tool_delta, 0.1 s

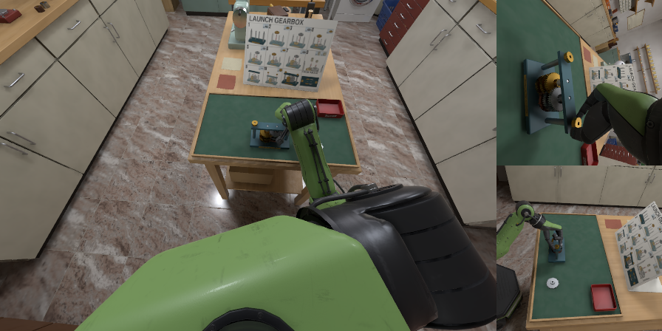R 166 512 440, 50 84 21, -51 9 85, 10, tips 16 29 124, 15 65 126, 7 44 66, -10 40 58. Base. Camera 639, 0 89 45, 100 0 0

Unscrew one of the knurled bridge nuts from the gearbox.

R498500500509528540504t500497500i501503500m500500500r500500500
